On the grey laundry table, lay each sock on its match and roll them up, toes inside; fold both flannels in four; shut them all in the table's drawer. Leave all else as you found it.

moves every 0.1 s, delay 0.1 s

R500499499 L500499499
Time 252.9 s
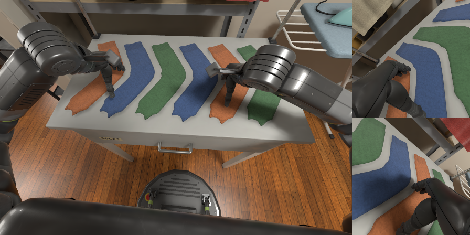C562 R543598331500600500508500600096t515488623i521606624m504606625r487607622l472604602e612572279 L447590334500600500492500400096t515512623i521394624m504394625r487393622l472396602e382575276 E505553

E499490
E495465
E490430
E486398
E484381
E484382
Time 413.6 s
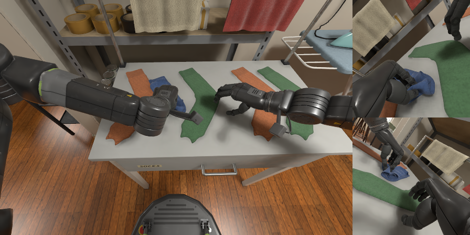C554 R543595332465589529431455557048t515516625i521578625m504578625r488578622l472580610e631533259 L496599335504595531485532406003t516466625i522447626m504448626r487452622l473451609e414538302 E500546

Lm501513493
L499500499500499500500i496523489
L500499497498497500500t504461481m503512494
L501498495496496500500m504512494
L501497495494495500500
L501496495494494500500
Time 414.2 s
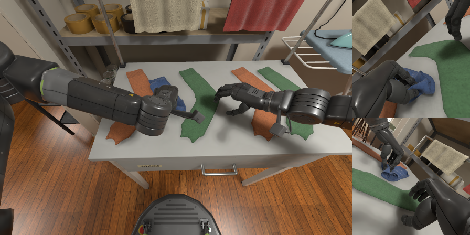C554 R543595332465589529431455557048t515516625i521578625m504578625r488578622l472580610e631533259 L497598334504596529487530405003t516465625i523447626m504448626r487452622l473451609e415537302 E500546

L501496495493493500500
L501495495493493501500e510492502
L501495496492493501500
L501494496492493500500t504462481
L501495497491493500500
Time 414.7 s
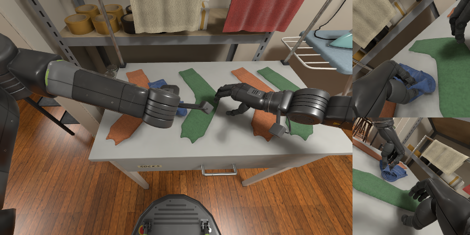C554 R543595332465589529431454557048t515516625i521578625m504578625r488578622l472580610e631534259 L497597332500598518497518402002t516465625i523447626m506448627r487452622l473451609e419535303 E500546

L500495499490494499500
L500494500489494499500
L500495499488494499500
L500495499488494499500
L500495500488494499500
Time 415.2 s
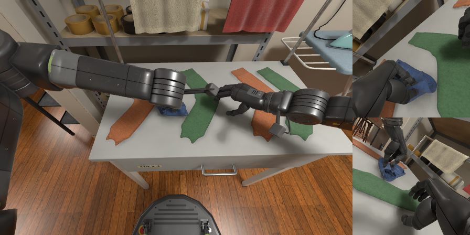C554 R543595332465589529431455557048t515516625i521578625m504578625r488578622l472580610e631534259 L498596331500600501508501400002t516465625i523447626m506448627r487452622l473451609e421535304 E500546

L499495501488493499500
L499495501487494499500
L499495502487494498500
L498496503487495497500
L498496505487495496500e501503501
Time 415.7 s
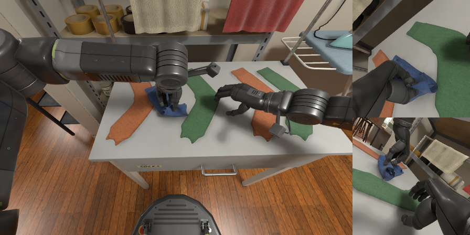C554 R543595332465589529431455557048t515516625i521578625m504578625r488578622l472580610e631534259 L498594331503598481518480404002t516465625i523448626m506448627r487452622l473451609e422535304 E500546

L498496506486496496500e500503501
L498496508487496496500e501503501
L498497508487496497500
L497497508487495497500
L497498508487495497500
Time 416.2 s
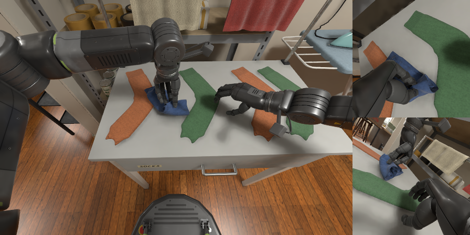C554 R543595332465589529431455557048t515516625i521578625m504578625r488578622l472580610e631533259 L498592333511591460523459412002t515465625i523448626m506448627r487452622l473451609e422537304 E500546

L498498509488496496500
L498499509488496497500
L498499508488496497500
L498501508489496497500
L497502508490497496500
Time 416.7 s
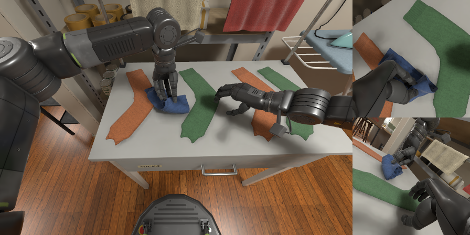C554 R543595332465589529431455557048t515516625i521578625m504578625r488578622l472580610e631533259 L497591337519580443527440425002t515465625i523448626m506448627r487452622l473451609e425540306 E500546

L497504509490497496500
L497505509491497496500
L497507508491497496500
L498507507492498497500
L498509507493499497500
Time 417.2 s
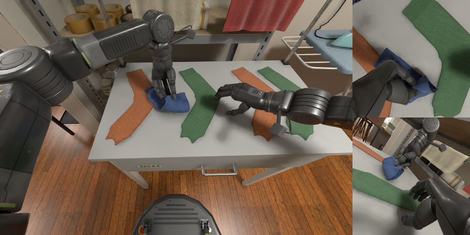C554 R543595332465589529431455557048t515516625i521578625m504578625r488578622l472580610e631533259 L497593341527568432526427437002t515465625i523448626m506448627r487452622l473451609e429545307 E500546

L498511506495499498500
L498511505497499498500
hold
L499502500499500500500
hold
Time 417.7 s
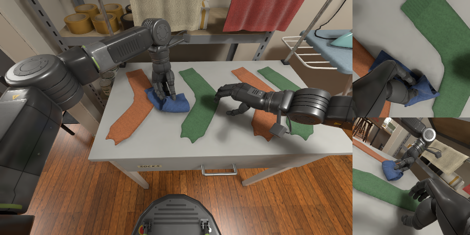C554 R543595332465589529431455557048t515516625i521578625m504578625r488578622l472580610e631533259 L496598344531561427524421443002t515465625i523448626m506448627r487452622l473451609e432549307 E500546

hold
hold
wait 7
L499499499501500500500
L499499499503500501500
L500498498506500502500
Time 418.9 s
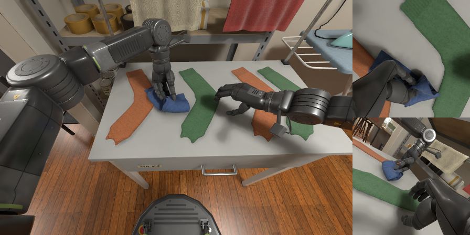C554 R543595332465589529431455557048t515516625i521578625m504578625r488578622l472580610e631533259 L496598344530562427524421443002t515465625i523448626m506448627r487452622l473451609e432549307 E500546

L500498497508500503500
L500498497508500503500
L500498498506500502500
Le499495500
L499499499
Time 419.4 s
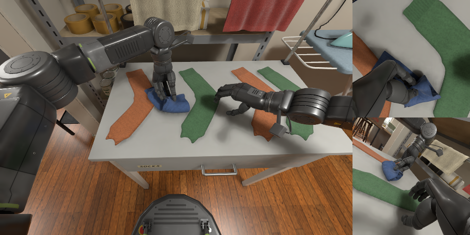C554 R543595332465589529431455557048t515516625i521578625m504578625r488578622l472580610e631533259 L497598344527571435528429435002t515465625i523448626m506448627r487452622l473451609e430547307 E500546

hold
hold
L499499499501500500500
L499497499507500503500t503467485i497517492m499510494r500498500l499497500
L498495500514500506500t501487494i498501498m498496498r500489501l498492501
L498494502519500508500t500508499i500484499m498486499r499481500l498479501
